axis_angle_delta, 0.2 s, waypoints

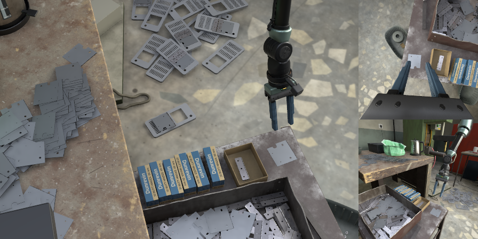R 50 309 645, 22 29 -93, 80 -60 1, 40. Camera 1046 576 2056, -49 -31 -81, -51 86 -2

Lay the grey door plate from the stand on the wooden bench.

position: -0.7 0.5 -0.5; rotation: -0.10 0.99 0.08 0.4
